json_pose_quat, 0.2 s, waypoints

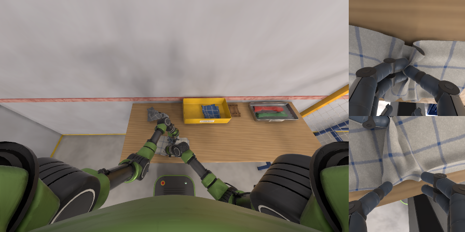R 330 16 53, 7 -4 -100, -21 -98 3, 45, tips 0 -32 145, 12 30 147, -12 31 147. L 441 11 31, -22 4 -97, -6 -100 -3, 0, tips 0 5 141, 12 -6 144, -12 -6 144. Base. Head 0 58. Camera 101 0 978, 53 0 -85, 0 -100 0
{"right": {"position": [0.330, 0.016, 0.053], "rotation": [0.019, 0.993, -0.107, 0.035], "gripper": 0.045, "thumb": [0.000, -0.032, 0.145], "index": [0.012, 0.030, 0.147], "middle": [-0.012, 0.031, 0.147]}, "left": {"position": [0.441, 0.011, 0.031], "rotation": [0.016, -0.993, 0.028, 0.113], "gripper": 0.000, "thumb": [0.000, 0.005, 0.141], "index": [0.012, -0.006, 0.144], "middle": [-0.012, -0.006, 0.144]}, "base": [0.000, 0.000, 0.000], "head": [-0.001, 1.014]}

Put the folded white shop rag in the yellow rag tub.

{"right": {"position": [0.350, 0.026, 0.048], "rotation": [0.019, 0.994, -0.102, 0.034], "thumb": [0.000, -0.031, 0.145], "index": [0.012, 0.031, 0.147], "middle": [-0.012, 0.030, 0.147]}, "left": {"position": [0.442, 0.012, 0.032], "rotation": [0.014, -0.992, 0.028, 0.122], "thumb": [0.000, -0.015, 0.129], "index": [0.012, 0.009, 0.135], "middle": [-0.012, 0.010, 0.135]}, "base": [0.000, 0.001, 0.000]}
